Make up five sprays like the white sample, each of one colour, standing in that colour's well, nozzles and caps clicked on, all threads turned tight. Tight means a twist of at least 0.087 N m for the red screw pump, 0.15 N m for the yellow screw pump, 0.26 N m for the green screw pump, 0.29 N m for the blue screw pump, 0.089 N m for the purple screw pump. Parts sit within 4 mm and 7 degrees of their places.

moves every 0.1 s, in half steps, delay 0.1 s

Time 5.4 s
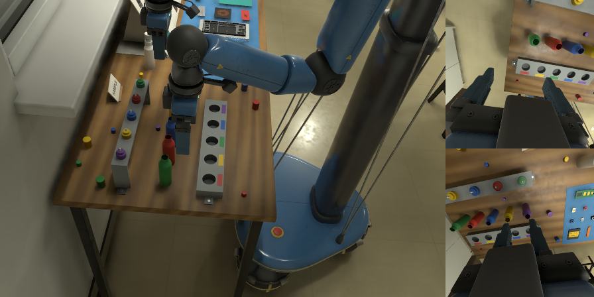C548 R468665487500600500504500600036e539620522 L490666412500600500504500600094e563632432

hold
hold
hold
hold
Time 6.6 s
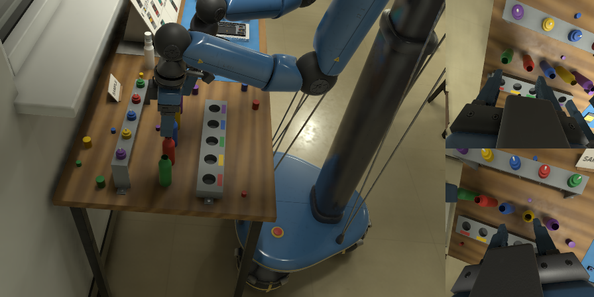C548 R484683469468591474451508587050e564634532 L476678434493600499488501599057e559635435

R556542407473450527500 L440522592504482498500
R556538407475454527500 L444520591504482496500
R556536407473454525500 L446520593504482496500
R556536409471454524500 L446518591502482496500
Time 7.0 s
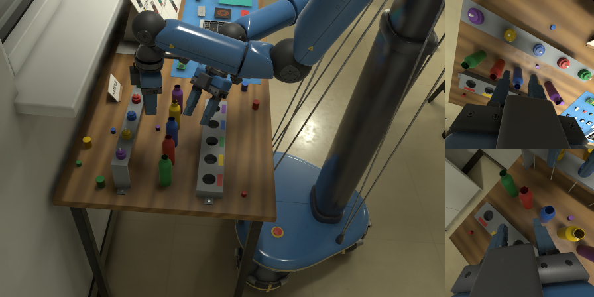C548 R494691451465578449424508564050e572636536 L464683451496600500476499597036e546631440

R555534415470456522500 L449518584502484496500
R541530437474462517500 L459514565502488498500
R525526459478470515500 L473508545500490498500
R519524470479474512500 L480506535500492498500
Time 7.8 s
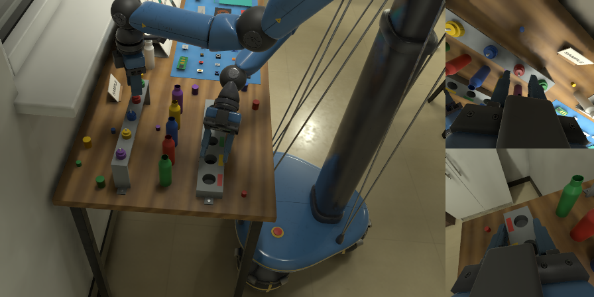C548 R508706429482550415402500521050e565634528 L451688475500600499461501592036e527620452

hold
L502498500
hold
hold
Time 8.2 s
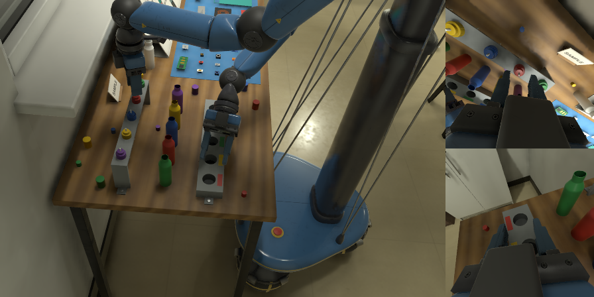C548 R508707429482550415402500521050e564633527 L451688475500600500461500592036e527620452

hold
hold
L500500500
hold
L498500500
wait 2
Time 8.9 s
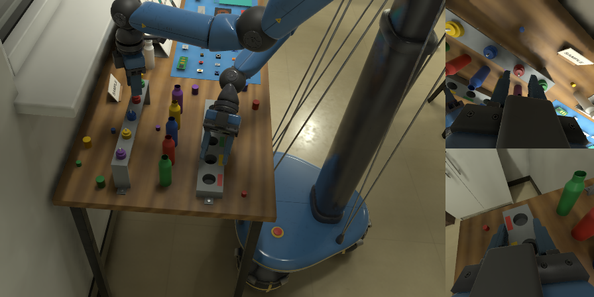C548 R508708429482550415402500521050e564633527 L451688475500600499461500592036e527620452

hold
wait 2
L502520500
L504540500502500500500
L502546500
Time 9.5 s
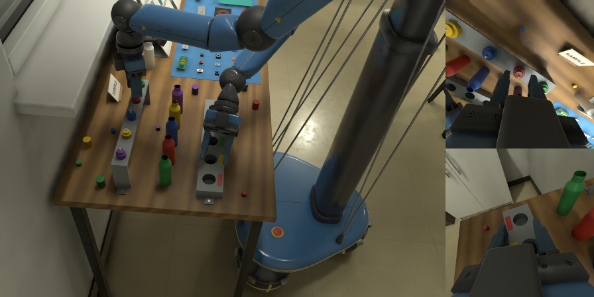C548 R508708429482550415402500521050e564633527 L451691475500600500461500592036e526620452

L500540500
L500522500
hold
hold
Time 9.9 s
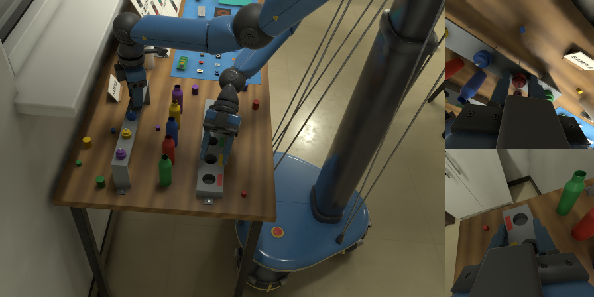C548 R508708429482550415402500521050e564633527 L451698475500600500461500592036e525618452

hold
L500500500500500500464
L500500500
hold
hold
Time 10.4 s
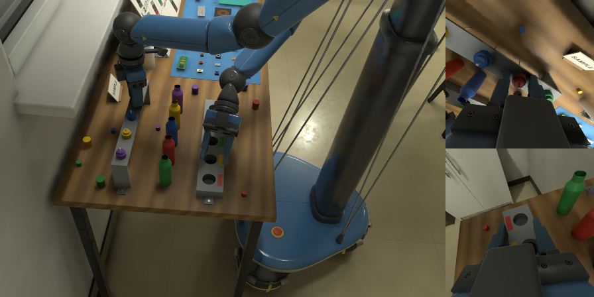C548 R508708429482550415402500521050e564633527 L451698475500600500461500592036e525618452

hold
hold
L500494500
L500462500
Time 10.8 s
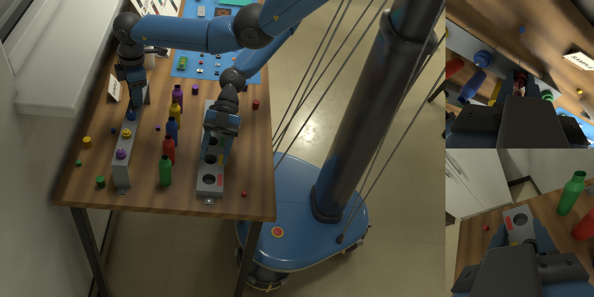C548 R508708429482550415402500521050e564633527 L451698475500600500461500592024e525618452

L502426500
L502404500
L502402498498494500500
L505424495500472500500
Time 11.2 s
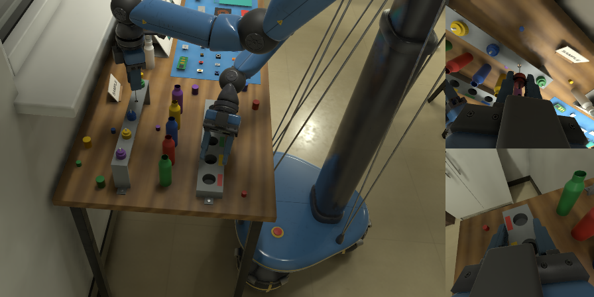C548 R508708429482550415402500521050e564633527 L451682474499600500460499592024e528621451

L509450489500446500500
L515472476500426500500
L524486467502416502500
L531494458502412502500
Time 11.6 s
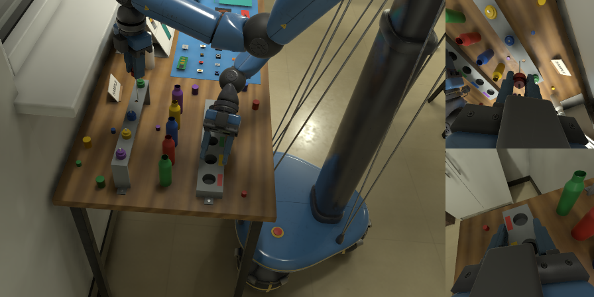C548 R508708429482550415402500521050e564633527 L454672471499600500425499566024e530622450

L535496454502412500500
L535498454502410500500
L535500456502410502500
L533500454502412502500
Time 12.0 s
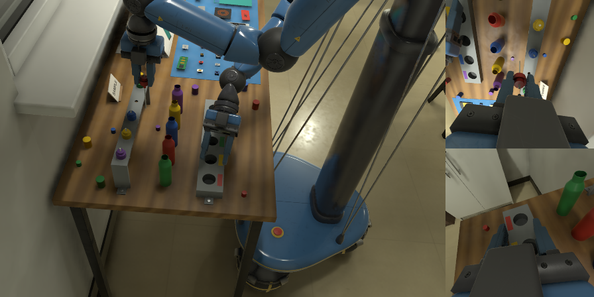C548 R508707429482550415402500521050e564633527 L461671461497600501400497503024e538627445

L533500454502412500500
L535502454502412500500
L537502451502412500500
L539502451502412498500
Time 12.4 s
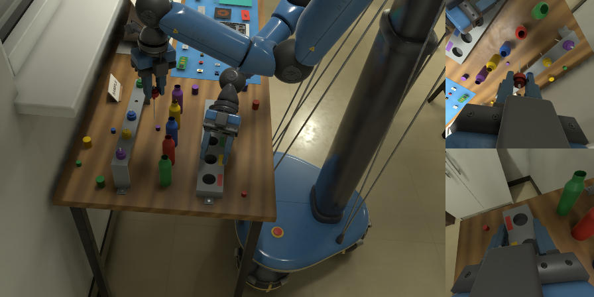C548 R508708429482550415402500521050e564633527 L468671452496600501415497447024e547631440

L539504451502414496500
L533506458502428496500
L525504469500446496500
L514502484500470496500
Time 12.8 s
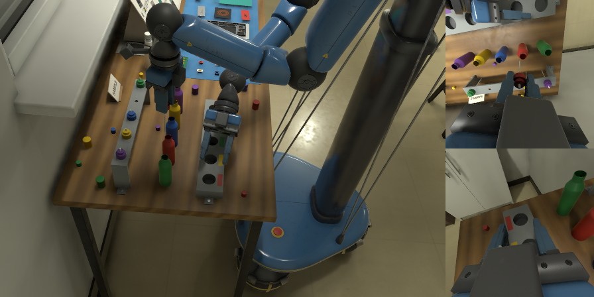C548 R508708429482550415402500521050e564633527 L476672440498600501467500405024e554634437

L505500495
hold
hold
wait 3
L500534498
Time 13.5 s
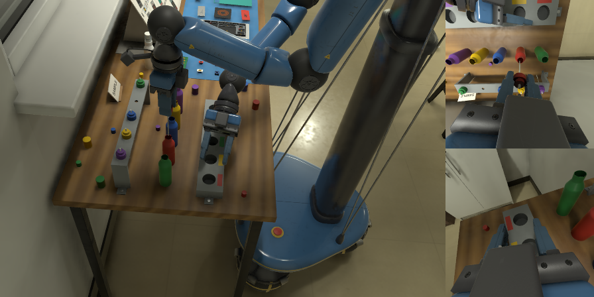C548 R508708429482550415402500521050e564633527 L477672439500600500475500403024e555634437

L498572498
L500588498
L500586500
L500566500
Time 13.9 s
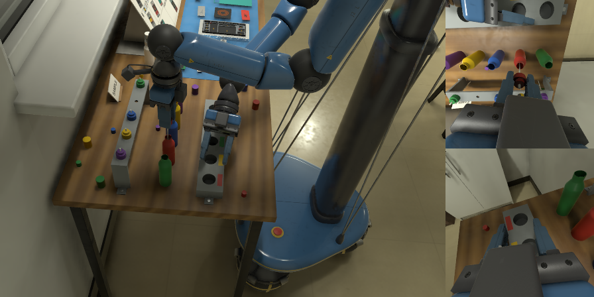C548 R508708429482550415402500521050e564633527 L477685439500600500475500403024e557634437

L502542500
L502530500
L500524500
L500512500
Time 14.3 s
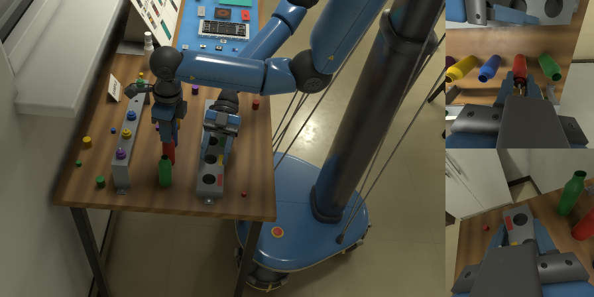C548 R508708429482550415402500521050e564633527 L477696438500600500475500403024e557634437

hold
L500508500500500500500
hold
L500508500500506500500
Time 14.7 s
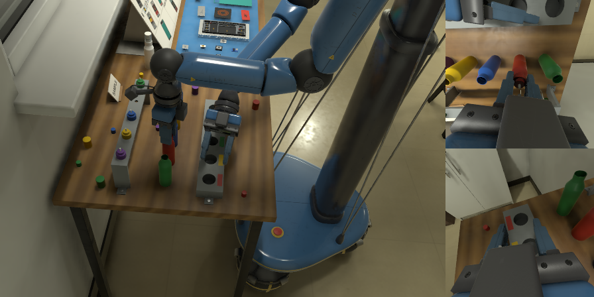C548 R508707429482550415402500521050e564633527 L477697439500600500475500403024e557634437

L500508500500542500500
L500508500500582500500
L500508500500600500500
L500508500500604500500
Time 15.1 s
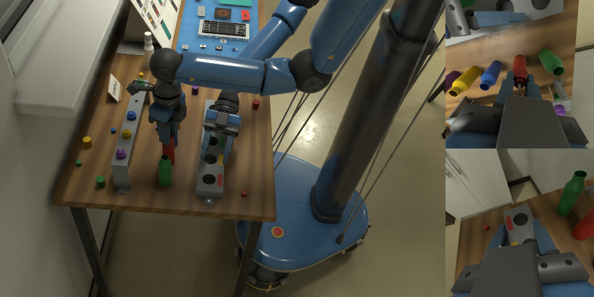C548 R508707429482550415402500521050e564633527 L477697439500600500447500415024e557634437

L500508500500602500500
L500508500500602500500
L500508500500604500500
L500508500500604500500
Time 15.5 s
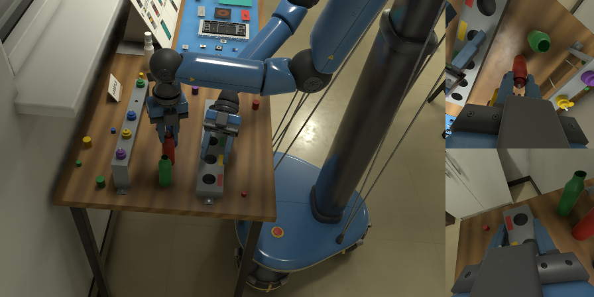C548 R508707429482550415402500521050e564633527 L477697439500600500405500468024e557634437

L500508500500604500500
L500508500500602500500
L500508500500602500500
L500508498500604500500
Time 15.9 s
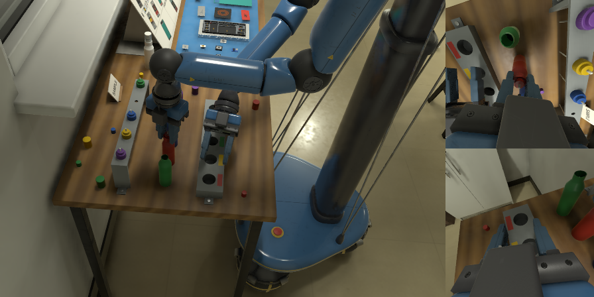C548 R508707429482550415402500521050e564633527 L477698439500600500415500552024e557634437

L500508498500604500500
L500508500500602500500
L500508500498602500500
L500508500498604502500
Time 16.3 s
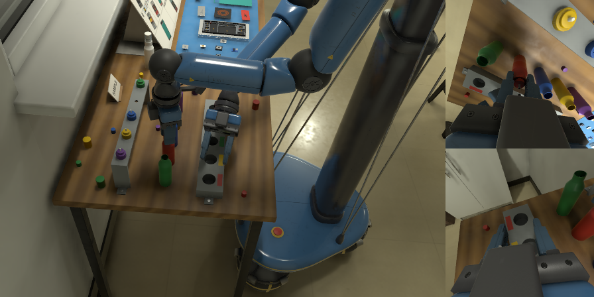C548 R508707429482550415402500521050e564633527 L477698439500600500467500594024e556634437

L500508498500604502500
L500508498500604500500
L500508500500602500500
L500508500500602500500
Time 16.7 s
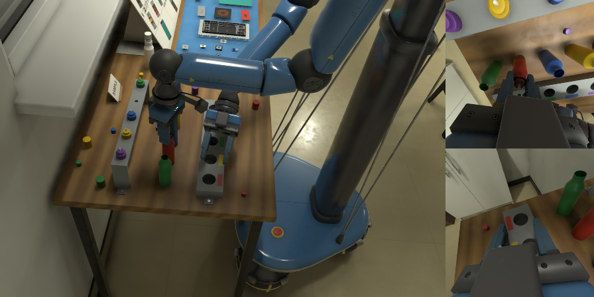C548 R508707429482550415402500521050e564633527 L477698439500600500543500590024e557634437

L500508500500604500500
L500508500500604502500
L502508500500604502500
L500508500500604502500
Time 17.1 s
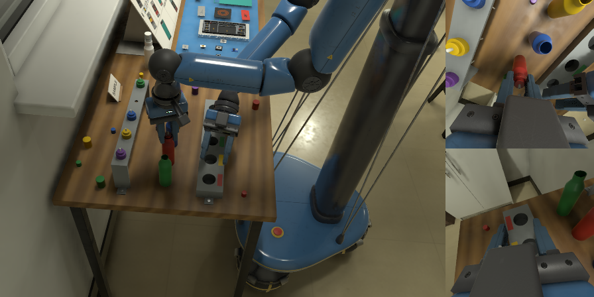C548 R508707429482550415402500521050e564633527 L477698439500600500597500525024e556634437

L500508500500602500500
L500508500500602500500
L500508500500604500500
L500508500500604500500
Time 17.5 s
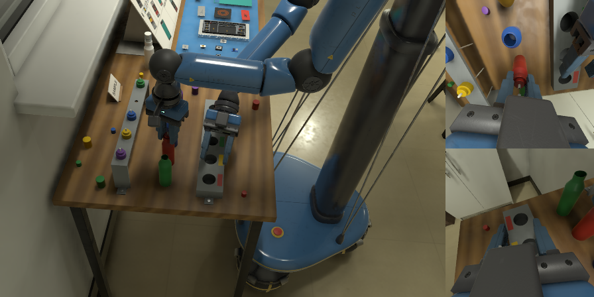C548 R508707429482550415402500521050e564633527 L477698439500600500587500450024e557634437

L502508500500604500500
L502508500500596500500
L502508500500560500500
hold
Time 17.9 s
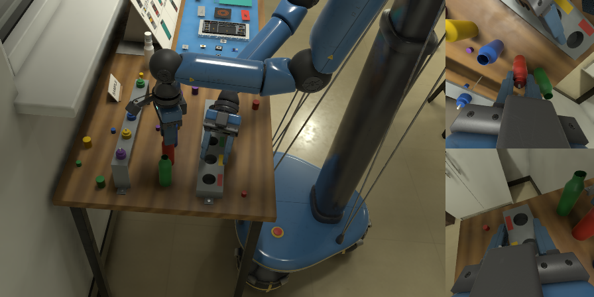C548 R508707429482550415402500521050e564633527 L477698439500600499528499404024e557634437

hold
hold
L502490500500482500500
L504472498502460500500
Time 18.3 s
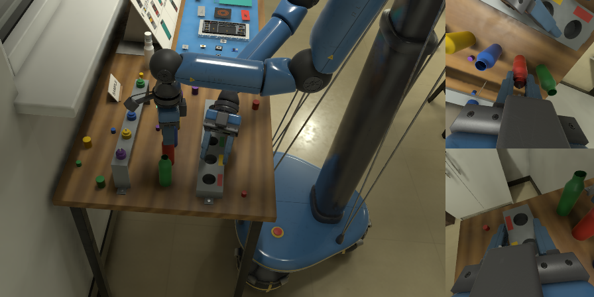C548 R508707429482550415402500521050e564633527 L477698439500600499520499402024e557634437

L504468496500438500500
L509478493500422500500
L515484492500416500500
L517486488500414500500
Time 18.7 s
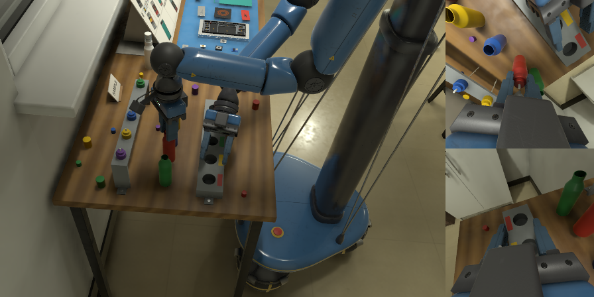C548 R508708429482550415402500521050e564633527 L478693438500600500560500420024e558635436

L516488486500412500500
L518490484500412500500
L520492482500414500500
L520494482500414500500
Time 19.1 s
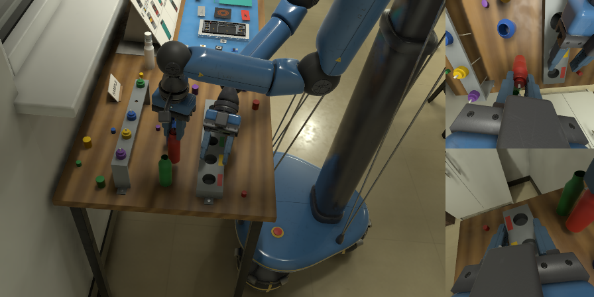C548 R508707429482550415402500521050e564633527 L482690435499600500594500467024e562635436

L520494482500414500500
L520492480500414500500
L518492478502412502500
L516494478500414502500
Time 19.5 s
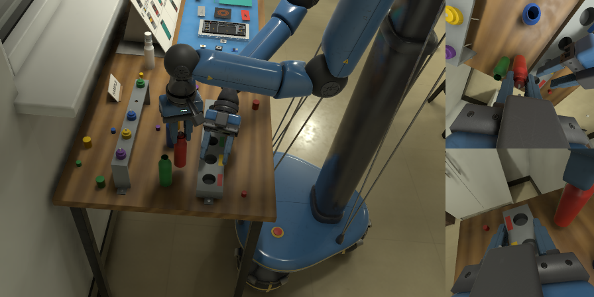C548 R508707429482550415402500521050e564633527 L486689430499600500592501539024e566636435

L516494480500414502500
L516494480502414502500
L516494480502414502500
L516494482500414500500
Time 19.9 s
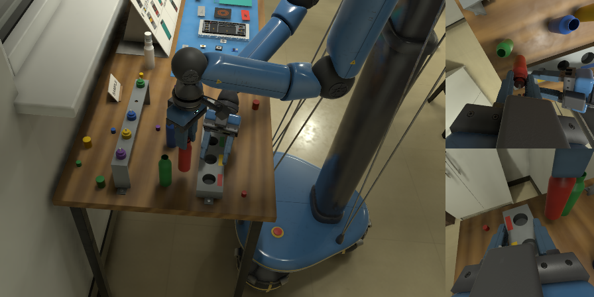C548 R508708429482550415402500521050e564633527 L490687425498600500548501588024e570636435

L518494484500414500500
L518494484502412502500
L521496488502412502500
L521496490502414500500
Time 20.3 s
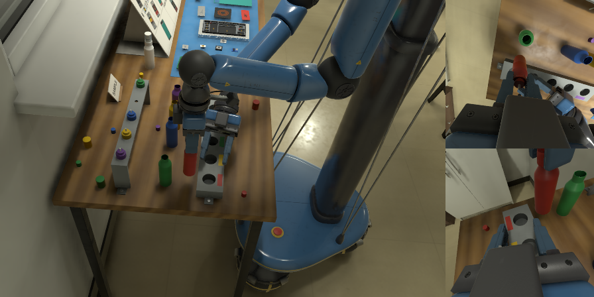C548 R508708429482550415402500521050e564633527 L494686422497600499483500599024e573636436

L521496491502414500500
L524498495502414500500
L524502497502414500500
L524502499502414500500
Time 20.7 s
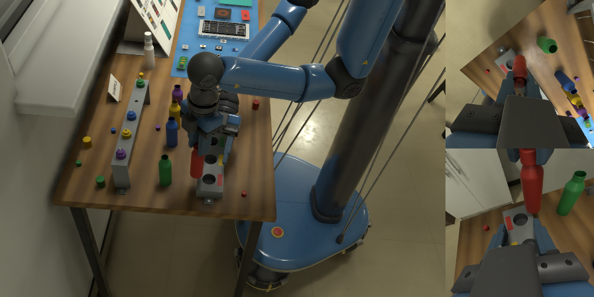C548 R508708429482550415402500521050e564633527 L499685420498600499426499567024e577636436

L524506501502414498500
L525510503502416498500
L521508504502432498500
L515508504502452500500
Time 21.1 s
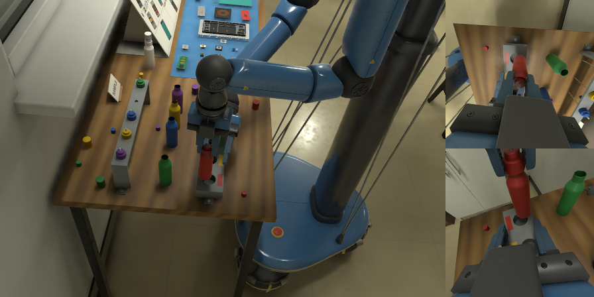C548 R508707429482550415402500521050e564633527 L504687420499600499400499508024e582636437

L506504503500474500500
hold
hold
L500500500500500500500
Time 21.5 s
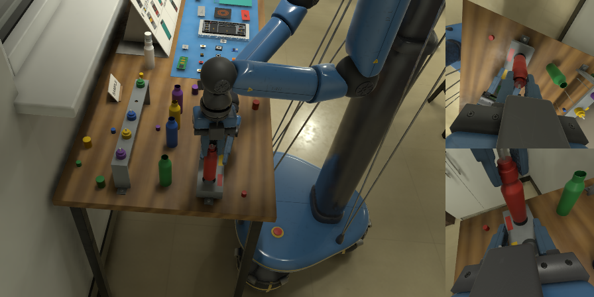C548 R508708429482550415402500521050e564633527 L506688420500600500401500485024e583636438

R500500498 L500502500
R498500482 L500512500
R494502466 L500524500
R491502461 L500530500
R492504463 L500530500
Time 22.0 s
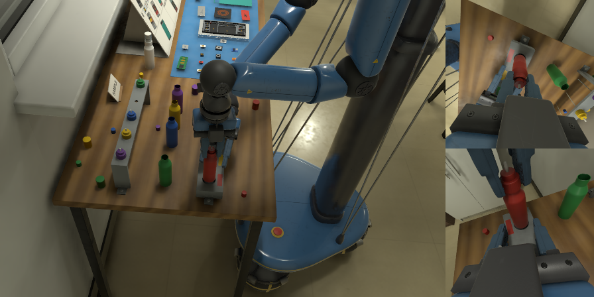C548 R507708425482550415402500521050e562632523 L506691420500600500401500485024e583636438

R494502464500498500500 L500528500
R494502468 L502526500
R496500482 L502516500
R499500494
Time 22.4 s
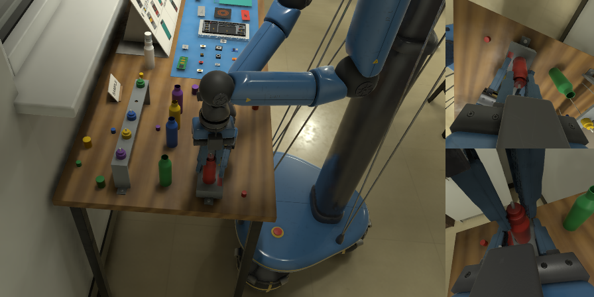C548 R505708418482550415402500520050e555628514 L506697420500600500401500485024e584636438

hold
hold
hold
hold
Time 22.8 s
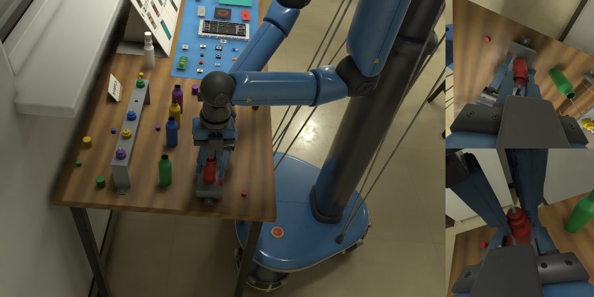C548 R505708417482550415402500520050e555627513 L506697420500600500401500485024e584636438

R498500500
hold
R498500498
hold
hold
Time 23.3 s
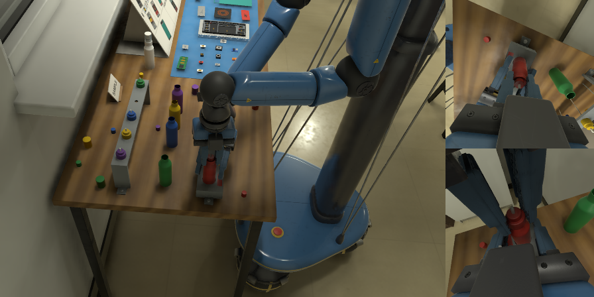C548 R505708417482550415402500520050e554627513 L506697420500600500401500485024e584636438

hold
R498500500500500500460 L500506500500544500500
R498500500500500500460 L500506500500588500500
R500500500500500500460 L500508500500604500500
L500506500500606500500
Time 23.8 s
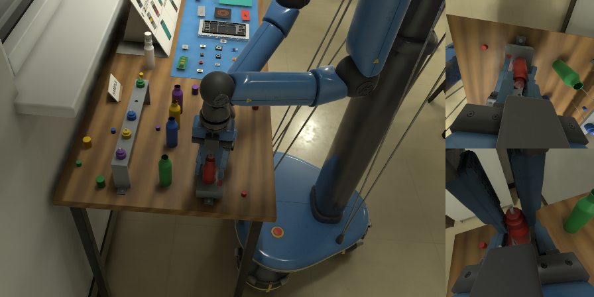C548 R505708417482550415402500520050e554627513 L506697420500600500402500518024e584636438

R500502500500500500460 L500506500500606500500
R500502498500500498465 L500508500500606500500
L500506500500606500500
L500506500500608500500
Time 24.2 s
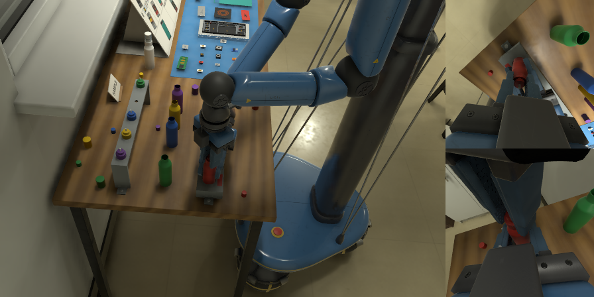C548 R505708417482550415402500521034e554627513 L506697420500600500444500583024e583636438

L500506500500608500500
L500506500500606500500
L500506500500606500500
L500506500500606502500
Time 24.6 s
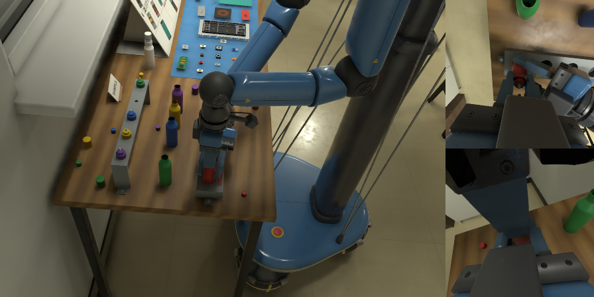C548 R505708417482550415402500521034e554627513 L506697420500600500511500599024e583636438

L500506500500606502500
L500506500500608500500
L500506500500608500500
L500506500500606502500
